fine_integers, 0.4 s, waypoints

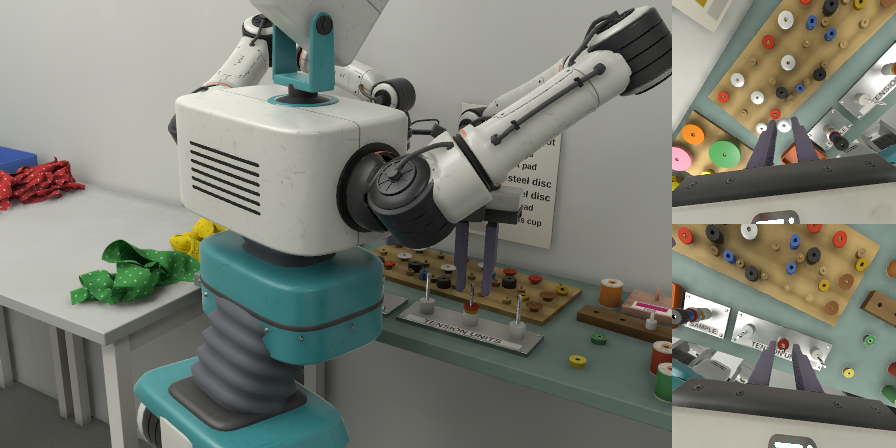R 319 -124 77, 0 0 -100, 46 -89 0, 30. L 363 116 86, 0 1 -100, -45 -89 -1, 28. Base. Camera -616 -873 585, 62 72 -33, 76 -65 0
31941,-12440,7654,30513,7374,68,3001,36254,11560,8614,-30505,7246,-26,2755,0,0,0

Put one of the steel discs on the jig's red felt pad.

37525,-14913,9408,30866,7473,1507,3001,32766,1876,10245,-30567,7266,34,2156,-16,-1,0
